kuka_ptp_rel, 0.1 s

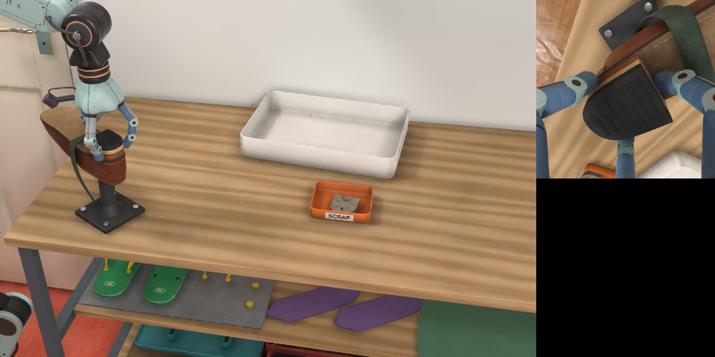R joints -2 18 84 0 67 -87, 507 17 188, 0 0 -100, 2 100 0, 58, tips 0 -37 147, 32 18 146, -33 19 147. Torso joints 199. Base. Camera 1073 -1099 912, -17 81 -56, 98 20 -1

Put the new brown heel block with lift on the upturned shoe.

PTP_REL {A1 -0.01, A2 -0.35, A3 -0.86, A4 0.00, A5 1.21, A6 0.01}
GRIP(64.5)
SET_thumb({thumb_x 0.0, thumb_y -1.6, thumb_z 0.3})
SET_index({index_x 0.6, index_y 1.3, index_z 0.3})
SET_middle({middle_x -1.5, middle_y 1.5, middle_z 0.4})
